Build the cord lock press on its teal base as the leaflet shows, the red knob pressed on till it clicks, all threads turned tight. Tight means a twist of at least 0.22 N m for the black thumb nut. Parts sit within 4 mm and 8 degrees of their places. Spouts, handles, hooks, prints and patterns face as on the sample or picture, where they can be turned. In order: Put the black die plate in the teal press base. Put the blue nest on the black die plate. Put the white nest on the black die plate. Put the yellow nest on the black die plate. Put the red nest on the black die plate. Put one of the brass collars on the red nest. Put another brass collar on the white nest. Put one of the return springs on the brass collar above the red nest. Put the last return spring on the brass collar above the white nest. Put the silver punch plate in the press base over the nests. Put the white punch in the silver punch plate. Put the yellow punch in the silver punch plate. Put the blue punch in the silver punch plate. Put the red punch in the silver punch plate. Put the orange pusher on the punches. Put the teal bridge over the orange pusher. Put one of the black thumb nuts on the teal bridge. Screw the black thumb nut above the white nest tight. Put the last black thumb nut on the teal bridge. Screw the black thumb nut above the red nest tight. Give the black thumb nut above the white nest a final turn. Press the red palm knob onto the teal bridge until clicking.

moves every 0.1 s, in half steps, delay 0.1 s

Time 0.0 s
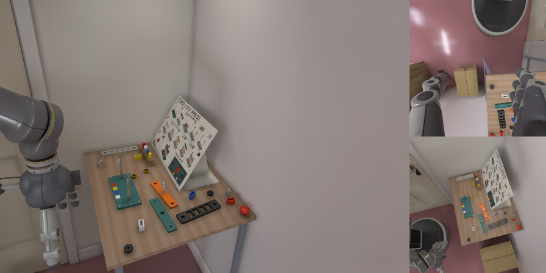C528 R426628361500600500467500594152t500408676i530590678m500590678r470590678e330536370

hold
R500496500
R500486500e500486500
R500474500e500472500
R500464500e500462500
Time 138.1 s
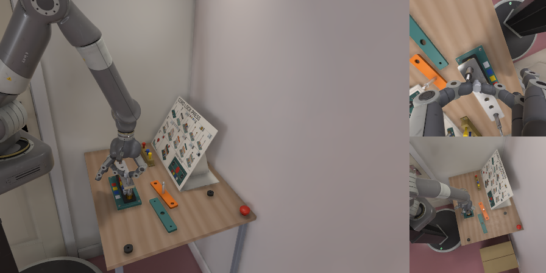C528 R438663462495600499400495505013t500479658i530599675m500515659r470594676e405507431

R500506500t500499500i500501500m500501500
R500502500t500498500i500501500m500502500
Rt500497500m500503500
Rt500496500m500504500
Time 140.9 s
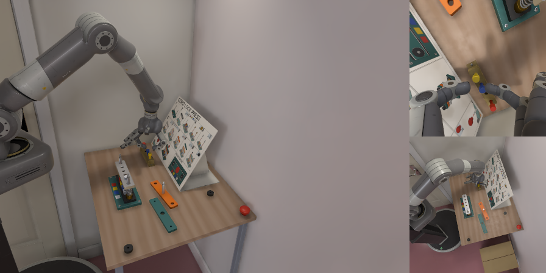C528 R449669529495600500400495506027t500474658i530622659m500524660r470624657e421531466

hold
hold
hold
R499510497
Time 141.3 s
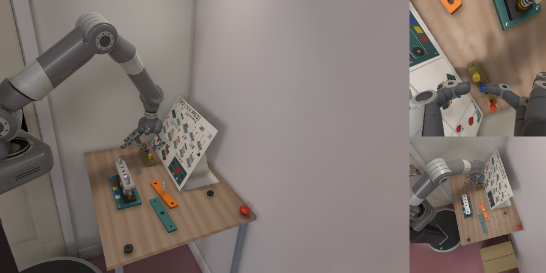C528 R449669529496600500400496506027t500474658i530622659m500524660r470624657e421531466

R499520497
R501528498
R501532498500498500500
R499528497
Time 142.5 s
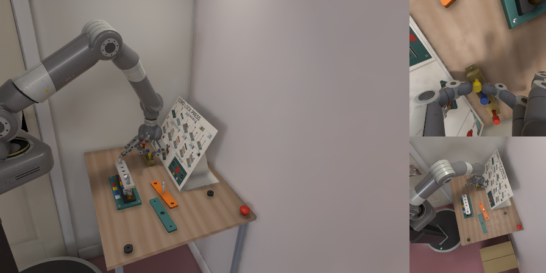C528 R449678529495600500400495505015t500478657i530620661m500516659r470622660e424536469

Rt500505498i500492506r500492506
R500498500i500492506m500492497r500492506
R500490500t500505498i500492505r500492505
R501478498t500506498i500493504r500492505
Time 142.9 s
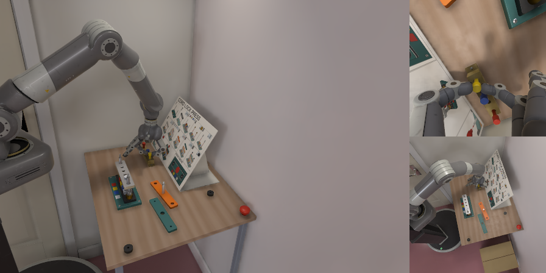C528 R449678529495600500400495505013t500479657i530611668m500515659r470612667e424536469

R499460497m500491497r500492505
R498446493i500494503r500492505
R493440477i500493504m500491496r500492505
R485442455i500493504r500493504
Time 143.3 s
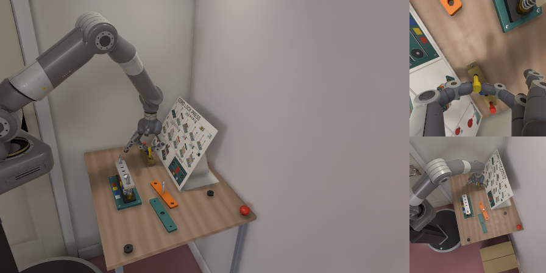C528 R449668528496600500400496505013t500479658i530603672m500515660r470603673e421531466

R478446430
R471450411
R466456401
R465462397
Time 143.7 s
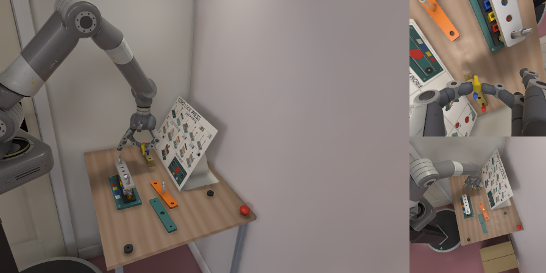C528 R444657511496600501400496505013t500479658i530598675m500515660r470597676e414518454

R466466395
R466470395
R468480402
R472490414
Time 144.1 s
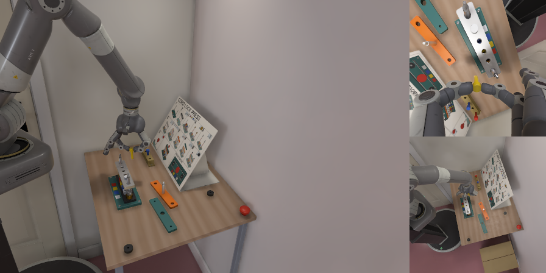C528 R436650488496600501400496505013t500479658i530598675m500515660r470597676e401506439

R478506435
R485520455499502502500
R493526477
R499522491
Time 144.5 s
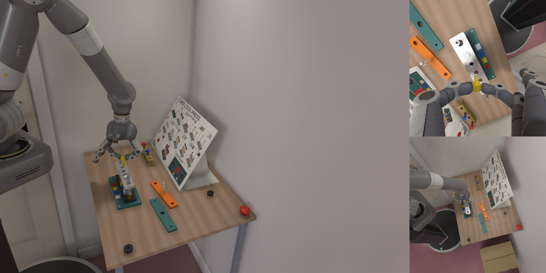C528 R432652475495600501400495505013t500479658i530598675m500515660r470597676e395502433

R498512499
hold
R500500500
hold
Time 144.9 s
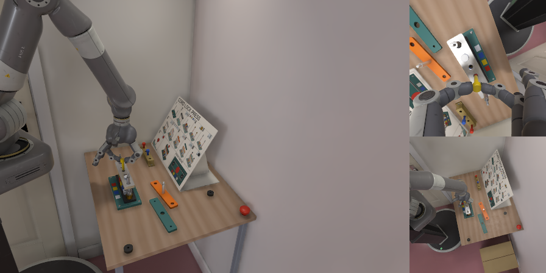C528 R431654475495600501400495505013t500479658i530598675m500515660r470597676e397503434

hold
hold
R500502500499500502500
R500504500498500506500
R502506501
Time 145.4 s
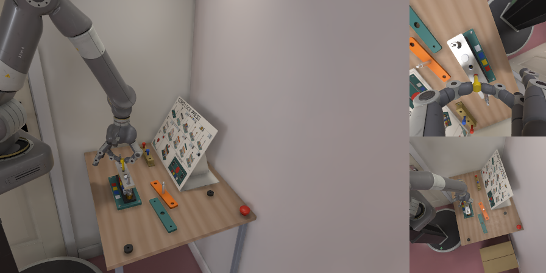C528 R431654475495600501400495505013t500479658i530598675m500515660r470597676e397504434

R502508501499500502500
R500508500
R500508500
R500510500
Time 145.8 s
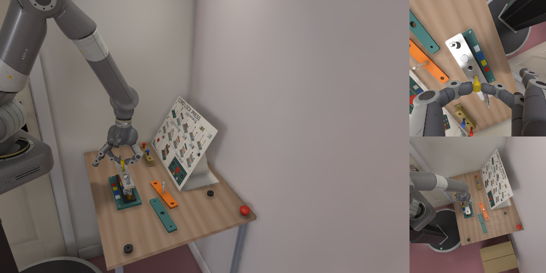C528 R432656475492600500400492506013t500479658i530598675m500515660r470597676e400505434

R500510500
R498508499
hold
hold
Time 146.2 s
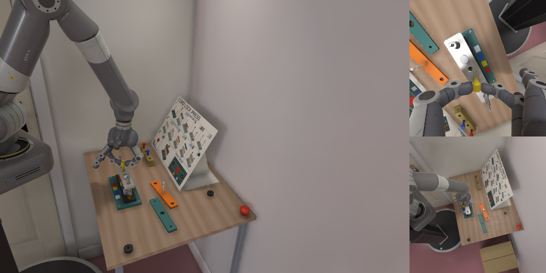C528 R432658475492600500400492506013t500479658i530598675m500515660r470597676e402506435

hold
R502512501
R500524500
R500528500
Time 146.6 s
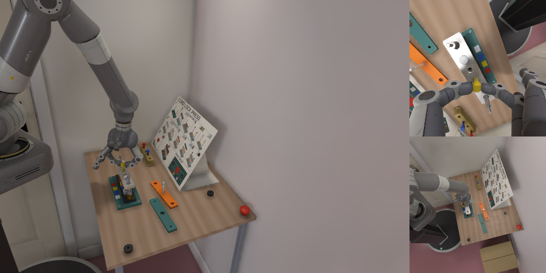C528 R432660475492600500400492505013t500479658i530598675m500515660r470597676e403506435

R500524500t500504498i500499500m500493496
R500516500t500501500m500497499
R500508500t500499500i500501500m500501500
R500502500t500498500i500501500m500502500
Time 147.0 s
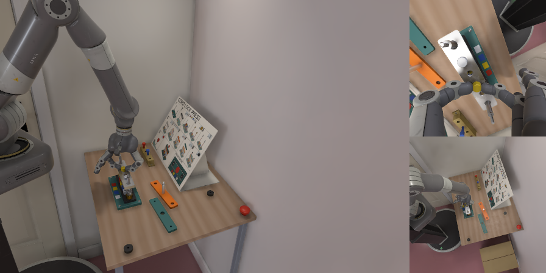C528 R432665475492600500400492505014t500479658i530597676m500516660r470597676e407509437

Rt500497500m500503500
Rt500496500m500504500
Rt500494500i500513492m500507500r500513492
Rt500496500i500519488m500505500r500517490
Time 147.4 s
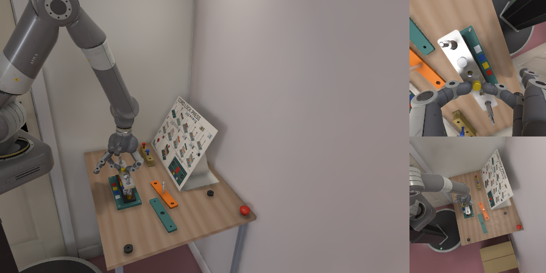C528 R432665475492600500400492505021t500475658i530598675m500520660r470598676e407509437

Ri500520487r500516490
R500498500t500501500i500514489r500515489
R500490500t500501500i500509493r500511491
R500480500m500501500r500509493
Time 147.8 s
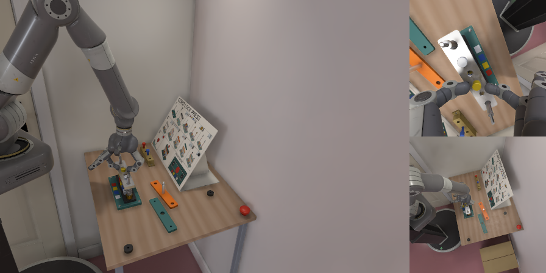C528 R431664475492600500400492505028t500473658i530620662m500524660r470618663e407509437

R501464504i500505496
R505454512i500505496
R515454534499496502500i500503497
R523464555499494502500
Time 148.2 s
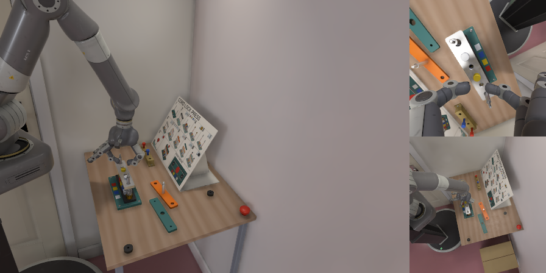C528 R432656477493600500400493505028t500473658i530624658m500525660r470624657e402506435

R529482580499494502500e518516535
R528498597500492500500i500503497e535528549
R525516606501488498500
R521530607501486498500
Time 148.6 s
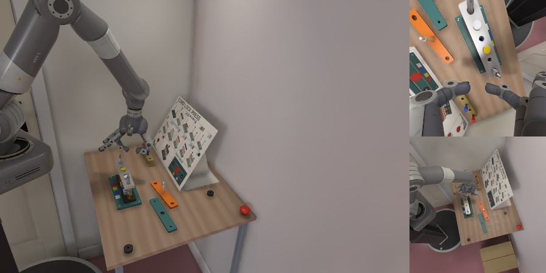C528 R438653496492600499400492499028t500473658i530622660m500525660r470624657e405509441

R519538607503486499500
R518542604503486497500
R515542599502486494500
R514540595502488494500
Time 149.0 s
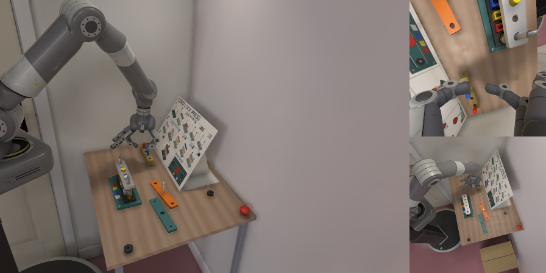C528 R443661519493600498401493488028t500473658i530622660m500525660r470624657e416520456

R512534581503490497500
R509528564503490499500
R506518542
R505510525503496497500
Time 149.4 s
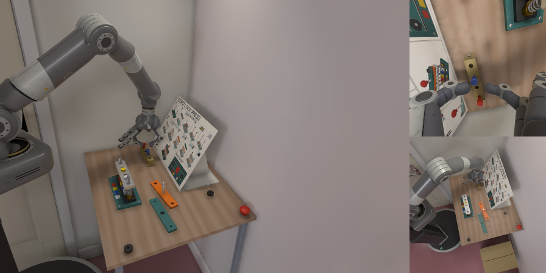C528 R445668535494600498402494480028t500473658i530622660m500525660r470624657e421532468

R503504509
hold
R500500500500500500500
hold
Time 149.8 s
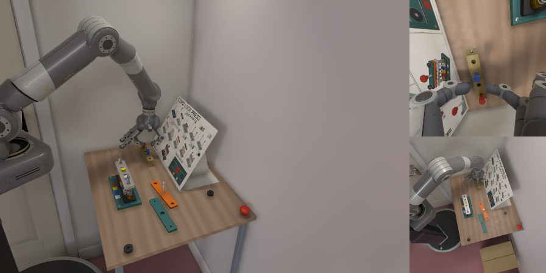C528 R445669537495600499402495479028t500473658i530622660m500525660r470624657e421534470

hold
R501508498
R499520497
R498530499
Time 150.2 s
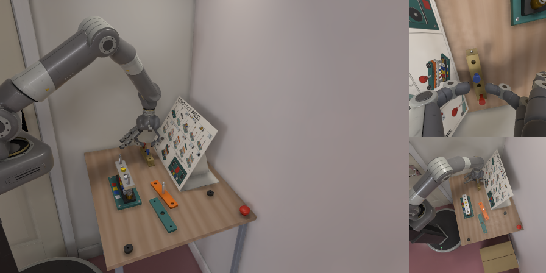C528 R445671537495600499402495479028t500473658i530622660m500525660r470624657e421534471

R500532500
R500528500
R500520500t500504500i500503497m500495500
R501512498t500512500m500488500
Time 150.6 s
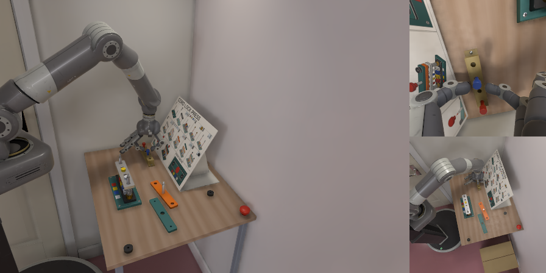C528 R445677537495600499402495479028t500474658i530622660m500525660r470624657e423538473

R501506498t500502499i500502498m500497498
Rt500501500i500503497m500497499
Rm500497498
Rt500502499i500501499m500493498r500497502
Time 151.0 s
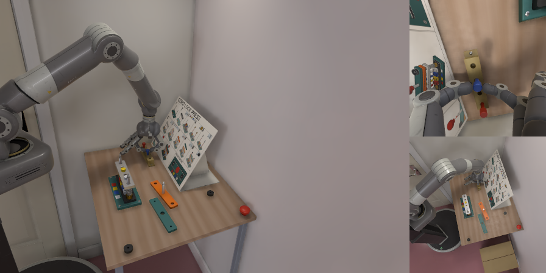C528 R445678537495600499402495479017t500478658i530621661m500519659r470624657e423539473

Rt500504497i500497503m500490496r500493506
Ri500493505r500493506
Rt500506498i500492506m500492497r500492506
R500498500i500492506m500492497r500492506
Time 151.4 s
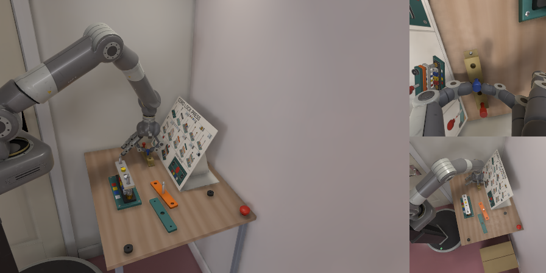C528 R445678537495600499402495479013t500478657i530615665m500515659r470618663e423539473

R500490500t500506498i500492505r500492506
R500478500m500491496r500492505
R499460497i500497502r500492505
R498446493i500495503r500494504
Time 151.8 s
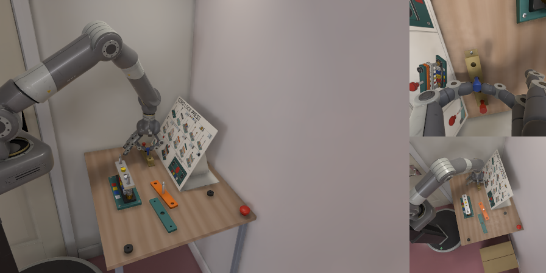C528 R445675537495600499402495479013t500479657i530606671m500515659r470608670e423537472

R495442477i500494503r500493504
R491444455500502500500i500497502r500495502
R487450429500504500500i500497501r500498501
R482454409r500497501
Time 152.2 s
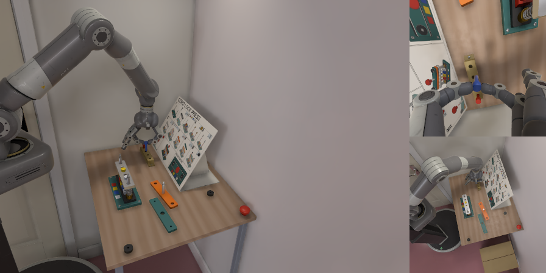C528 R444663530496600500402496480013t500479657i530602673m500515659r470600674e419528465

R480460397497504501500i500499500r500496502
R481466392i500497501r500497501
R481470392i500496502r500497501
R482472390
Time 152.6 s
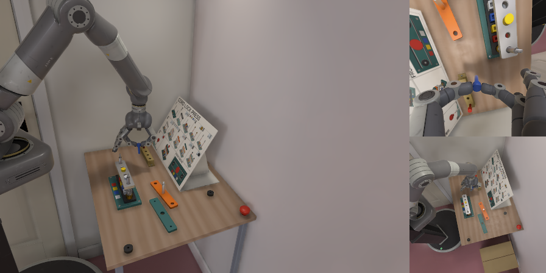C528 R440654507496600499402496482013t500479657i530599675m500515659r470597675e411514450

R485474388498498499500
R486478389
R489486396497498501500
R489496408499496502500
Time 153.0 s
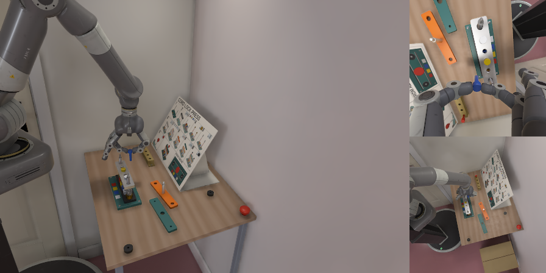C528 R436649483497600499402497482013t500479657i530596676m500515659r470595676e399505437

R492510432
R493522454
R497528476
R500524492498500499500
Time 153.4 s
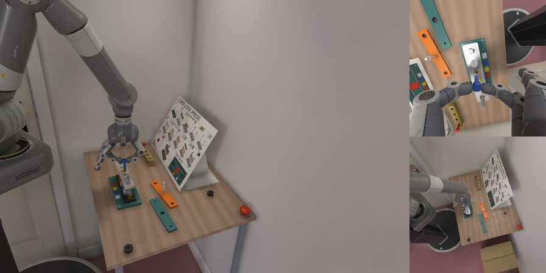C528 R435652469496600499402496480013t500479657i530596676m500515659r470595676e395502430

hold
R500502500
hold
hold
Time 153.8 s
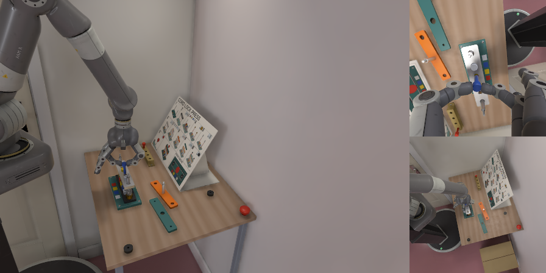C528 R435654469497600499402496480013t500479657i530596676m500515659r470595676e397503431

R499500502
R499502502499500502500
R501506503
R502508501499500502500
R500510500
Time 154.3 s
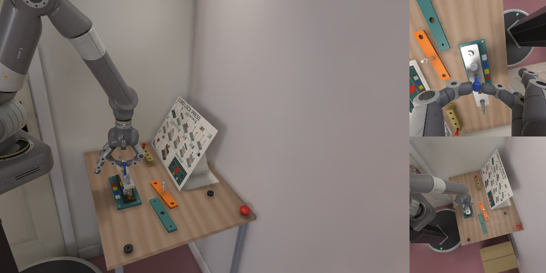C528 R435655469496600498402495480013t500479657i530596676m500515659r470595676e398504431

R500510500
R500510500
R500510500
R500508500
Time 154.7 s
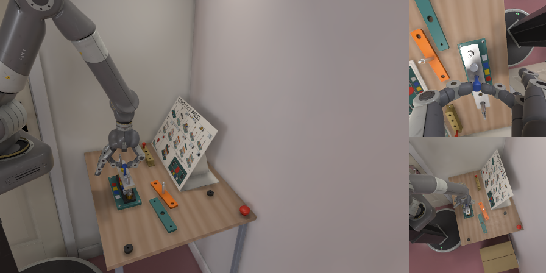C528 R435657469495600498402495480013t500479657i530596676m500515659r470595676e401505432

R500504500
hold
hold
R500514500
